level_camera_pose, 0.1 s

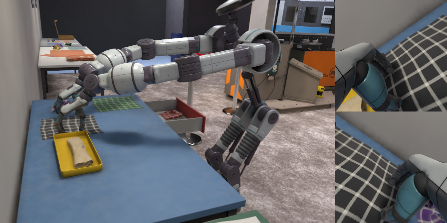R -526 550 1502, -1 100 1, -93 -1 -37, 62, tips 21 17 153, 30 99 154, 6 100 154. L -443 556 1291, 1 100 -1, 93 0 38, 62, tips 21 -17 153, 30 -99 155, 6 -100 154. Base. Camera 1433, 1 33 94, 100 -4 0
R369638626499600501407499463062t500500500i500500500m500500500 L389639573501600499593500538062t500500500i500500500m500500500 B500500500

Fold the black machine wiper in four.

Rt500499500i500499500 L389640573501600499593500538062
